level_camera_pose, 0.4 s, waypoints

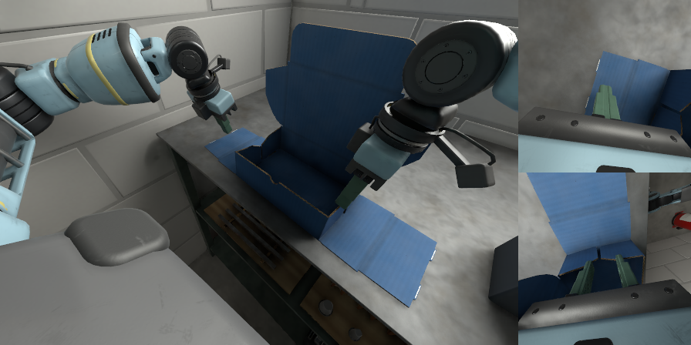R 158 267 223, -16 99 5, -70 -8 -71, 40. L -89 299 483, 22 94 27, 75 1 -66, 0. Base. Head 37 44. Camera 343, 0 70 72, 100 0 0
R540567306484599505430492429040 L478575371522594527575501434000 B500500500 E500500

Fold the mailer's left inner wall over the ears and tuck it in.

R539570306484599504430492429042 L472583379531587538577500436000
